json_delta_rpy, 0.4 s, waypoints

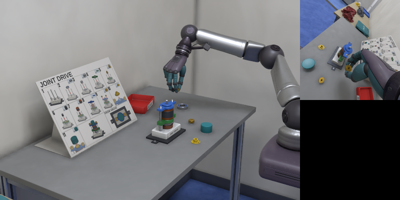R 572 -36 165, 0 0 -100, 7 100 0, 17, tips 15 30 124, 24 61 126, 6 62 126, -10 42 56, -22 42 51. Base. Camera -253 1469 749, 50 -79 -35, -84 -54 0

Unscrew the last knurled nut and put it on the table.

{"arm": {"position": {"x": 15.1, "y": -60.3, "z": -24.2}, "rotation": {"roll": 0.3, "pitch": 0.2, "yaw": -33.8}, "grip": 0.02, "thumb": {"thumb_x": 0.7, "thumb_y": 10.6, "thumb_z": -2.8}, "index": {"index_x": -1.2, "index_y": -5.3, "index_z": -1.9}, "middle": {"middle_x": 0.4, "middle_y": -5.6, "middle_z": -2.3}, "ring": {"ring_x": -0.1, "ring_y": -0.2, "ring_z": 0.1}, "little": {"little_x": 0.7, "little_y": -0.8, "little_z": 0.7}}, "base": {"forward": -0.2, "left": 0.1, "turn_left": 0.0}}
